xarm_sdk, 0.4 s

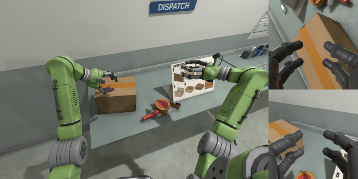R 578 -317 365, 70 66 -26, 69 -73 0, 35, tips 19 -26 147, 18 26 147, -18 26 146, -18 -26 147. L 558 88 291, 37 -59 -72, -62 42 -66, 36, tips 18 25 146, 18 -26 147, -18 -26 147, -18 26 146. Base. Camera 114 -7 696, 70 -5 -72, -7 -100 0
right.set_servo_cartesian([578.1, -317.3, 364.7, -179.8, -74.9, 43.1])
right.set_gripper_position(238)
right.move_thumb(18.7, -25.5, 146.6)
right.move_index(18.4, 25.7, 146.8)
right.move_middle(-18.4, 25.7, 146.4)
right.move_ring(-18.4, -25.9, 146.5)
left.set_servo_cartesian([558.0, 87.6, 290.9, -137.1, -12.2, -134.9])
left.set_gripper_position(239)
left.move_thumb(18.5, 25.5, 146.2)
left.move_index(18.4, -26.0, 146.6)
left.move_middle(-18.4, -26.5, 147.0)
left.move_ring(-18.4, 26.3, 146.3)
base.move(0.0, 0.0, 0.0)

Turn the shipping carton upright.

right.set_servo_cartesian([578.1, -315.8, 364.3, -179.9, -74.9, 43.2])
right.set_gripper_position(240)
right.move_thumb(18.7, -25.8, 147.2)
right.move_index(18.4, 26.1, 146.9)
right.move_middle(-18.4, 26.5, 146.6)
right.move_ring(-18.4, -26.3, 146.6)
left.set_servo_cartesian([559.7, 163.3, 285.3, -138.6, -35.0, -110.4])
left.set_gripper_position(240)
left.move_thumb(18.5, 25.7, 146.3)
left.move_index(18.4, -25.9, 146.7)
left.move_middle(-18.4, -27.3, 146.9)
left.move_ring(-18.4, 26.4, 146.2)
base.move(0.0, -0.1, 0.0)
